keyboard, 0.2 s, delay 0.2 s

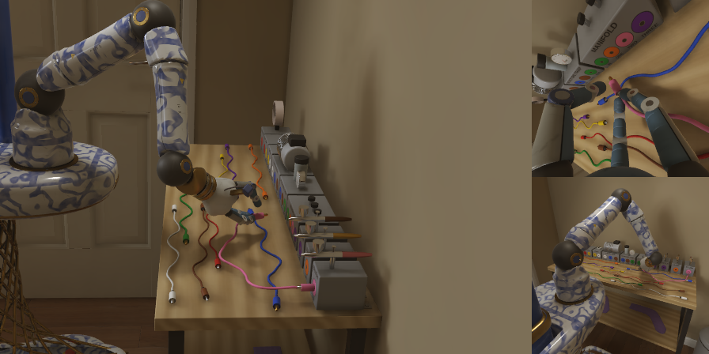R -3 603 1352, 63 60 50, -49 80 -34, 18, tips 0 -32 146, 6 4 150, -11 5 150. Base. Camera 660, 2 35 94, 100 -6 0

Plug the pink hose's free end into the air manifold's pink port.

> d6 f2 s1 e8 x15
